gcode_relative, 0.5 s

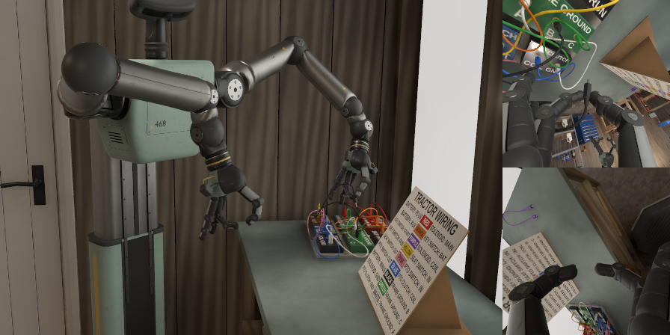R 458 -75 235, 33 17 -93, -89 -28 -37, 22, tips 0 -21 129, 23 100 131, 0 19 131, -23 98 133. L 385 515 196, 24 -51 -83, 93 -14 35, 4, tips 0 13 144, 23 -78 145, 0 -9 146, -23 -79 145. Base. Camera 1290 -961 606, -66 73 -19, 74 68 1

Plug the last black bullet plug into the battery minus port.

T1 G91 G1 X-0.7 Y-47.9 Z0.5 A-2.8 B-1.2 C-1.4 S22.3
T1 M100 (ring) 0.0 -1.1 0.7
T2 G91 G1 X-18.5 Y70.7 Z-2.1 A2.6 B12.2 C33.8 S0.0
